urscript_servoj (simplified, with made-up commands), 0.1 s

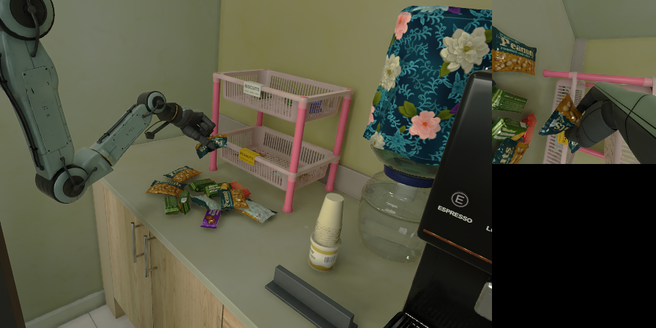R joints -1 1 122 -18 -65 -47, 622 -88 188, 37 -70 -61, 88 47 0, 2, tips 19 39 149, 22 69 150, 8 53 86, -14 49 76. Torso joints 751. Base. Camera -292 -818 632, 77 49 -40, 56 -82 8
servoj([-0.0107, 0.0213, 2.1249, -0.3202, -1.1298, -0.8275])
rq_move(250)
set_thumb([0.019, 0.039, 0.149])
set_index([0.022, 0.069, 0.150])
set_middle([0.008, 0.053, 0.086])
set_ring([-0.014, 0.049, 0.076])
set_torso([0.751])
set_base([0.000, 0.000, 0.0000])

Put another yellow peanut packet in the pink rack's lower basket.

servoj([0.0862, -0.0208, 2.1647, -0.1682, -1.0122, -1.0680])
rq_move(255)
set_thumb([0.019, 0.041, 0.149])
set_index([0.022, 0.067, 0.150])
set_middle([0.008, 0.053, 0.087])
set_ring([-0.014, 0.049, 0.077])
set_base([0.000, 0.000, -0.0002])
